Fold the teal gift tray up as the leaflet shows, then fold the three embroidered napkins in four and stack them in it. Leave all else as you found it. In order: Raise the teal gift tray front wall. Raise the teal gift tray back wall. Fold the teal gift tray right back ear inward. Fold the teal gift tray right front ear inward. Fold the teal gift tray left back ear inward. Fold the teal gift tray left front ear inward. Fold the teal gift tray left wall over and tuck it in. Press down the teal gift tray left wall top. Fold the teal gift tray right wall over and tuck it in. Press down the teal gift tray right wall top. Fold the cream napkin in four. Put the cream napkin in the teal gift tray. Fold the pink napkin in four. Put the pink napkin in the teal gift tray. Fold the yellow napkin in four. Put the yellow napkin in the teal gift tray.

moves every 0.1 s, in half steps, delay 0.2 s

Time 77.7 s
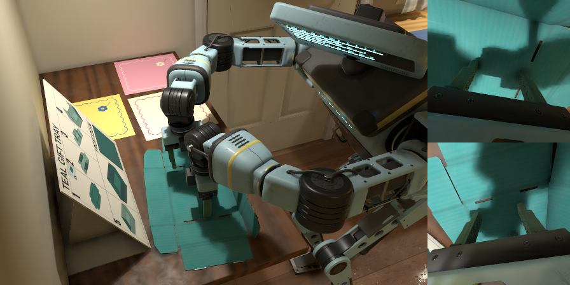C541 R481699454509600502597491520075e503649523 L494706423500600501520501402076e551643371

R462496493e505490470
R461498490501500498513e507490464
R459500490501500496500
R459502492501500496510
R464504493501500496500
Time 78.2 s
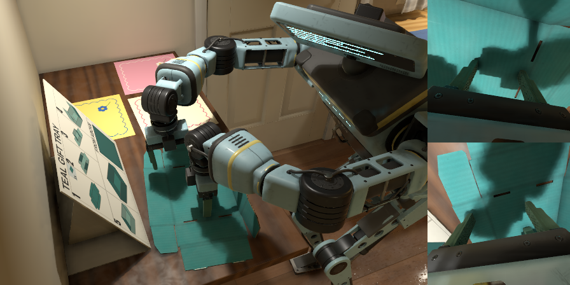C541 R471698452513599503597487521100e505647513 L494706423500600501520501402076e551643371

R473508494501500496500
R483522495
R490534499501500498500
R496530501
R502520501
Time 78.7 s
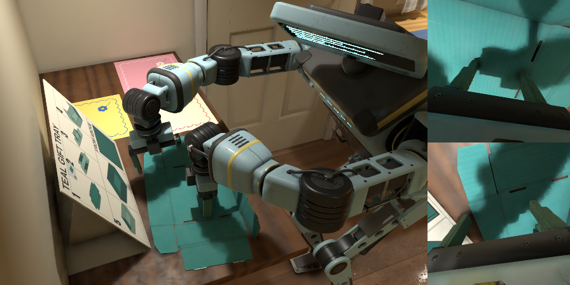C541 R464701450516599503596483521110e508650503 L494706423500600501520501402076e551643371

R506512500
R508506502
R508502502
R506500500
R508496500
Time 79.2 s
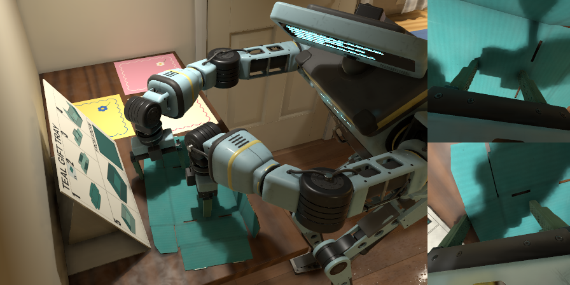C541 R465704451516599503596483521110e507651506 L494706423500600501520501402076e551643371

R508492500
R510490501502500494500
R513486500
R513484500502500492500
R515484500500498492500
